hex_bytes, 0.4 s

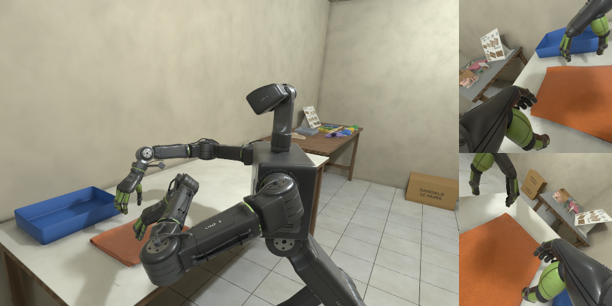R -373 537 1045, 0 100 0, -40 0 -92, 68, tips 15 5 124, 21 88 125, 4 88 125, -13 89 121, -27 87 110. L -237 537 864, -5 98 17, 98 2 18, 68, tips 15 -5 124, 21 -89 125, 4 -88 125, -13 -89 122, -27 -89 109. Base. Camera 1438, 1 27 96, 100 -5 0

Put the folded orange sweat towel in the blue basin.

74E81689B7F67FC87C46080080080080080080080080080080680F80080080080093C8438CF8A88595184728008008008008008008008008007FF7F1800800800800800800800
